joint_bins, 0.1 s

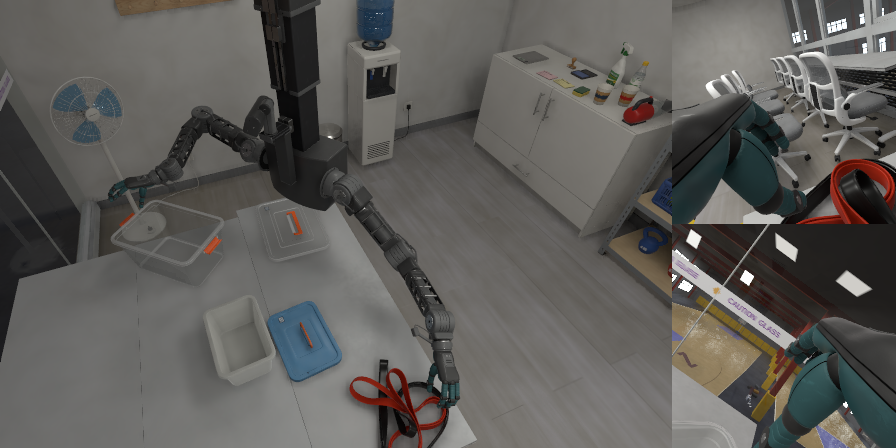R joints 34 102 -34 128 17 -56 88, 544 -493 1104, 60 -30 -74, 67 -30 67, 96, tips 15 -12 123, 21 106 124, 4 106 125, -13 107 122. L joints 5 53 39 64 50 -43 7, 475 862 917, 51 7 -86, -54 -75 -38, 52, tips 15 -13 124, 21 -80 125, 4 -80 125, -12 -81 122. Torso joints 279. Base. Camera 1053 942 2159, -58 -43 -70, -58 82 -3

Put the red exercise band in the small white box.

129 128 129 128 130 128 126 255 128 128 128 128 128 128 128 128 128 128 128 128 128 129 128 129 128 127 129 137 128 128 128 128 128 128 128 128 128 128 128 128 121 128 128 128
